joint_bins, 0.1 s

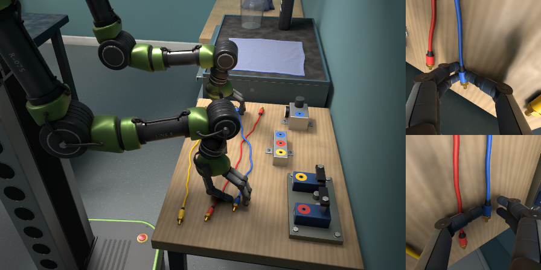R joints -10 6 90 0 -112 27, 513 -186 3, 37 -23 -90, 89 -21 41, 25, tips 0 8 136, 12 51 146, -12 51 146. L joints -3 6 90 -5 -111 8, 529 226 4, 41 14 -90, -91 -3 -42, 7, tips 0 -6 137, 12 -32 148, -12 -30 148. Torso joints 746. Base. Camera 491 -807 688, -5 79 -61, 100 6 -1

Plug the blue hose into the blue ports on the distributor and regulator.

128 128 128 128 128 128 54 128 128 128 128 128 128 128 128 128 128 128 128 128 128 128 0 128 127 128 128 132 126 128 130 127 128 128 128 128
